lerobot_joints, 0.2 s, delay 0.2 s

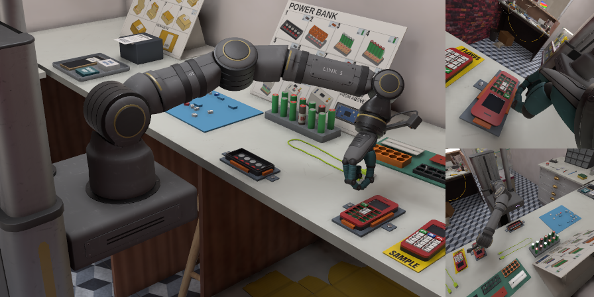R joints 4 74 -62 52 24 98 143, 424 -315 46, -3 -27 -96, -100 10 0, 0, tips 14 33 90, 17 42 92, 5 37 56. Torso joints 506. Base. Camera -448 -941 640, 57 70 -44, 77 -63 0
{"j1.pos": 3.9, "j2.pos": 74.0, "j3.pos": -61.9, "j4.pos": 52.1, "j5.pos": 24.3, "j6.pos": 98.0, "j7.pos": 142.6, "grip.pos": 0, "thumb_x.pos": 14.3, "thumb_y.pos": 33.2, "thumb_z.pos": 90.0, "index_x.pos": 16.8, "index_y.pos": 42.3, "index_z.pos": 91.6, "middle_x.pos": 5.3, "middle_y.pos": 36.6, "middle_z.pos": 56.4, "t1.pos": 506.3, "forward.pos": 0.0, "left.pos": 0.0, "turn_left.pos": 0.0}

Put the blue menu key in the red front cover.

{"j1.pos": 3.9, "j2.pos": 73.8, "j3.pos": -61.9, "j4.pos": 52.4, "j5.pos": 24.2, "j6.pos": 97.9, "j7.pos": 142.4, "grip.pos": 0, "thumb_x.pos": 14.5, "thumb_y.pos": 35.7, "thumb_z.pos": 89.1, "index_x.pos": 17.0, "index_y.pos": 40.4, "index_z.pos": 90.5, "middle_x.pos": 5.4, "middle_y.pos": 36.6, "middle_z.pos": 56.9, "t1.pos": 506.3, "forward.pos": 54.5, "left.pos": 56.5, "turn_left.pos": 0.0}
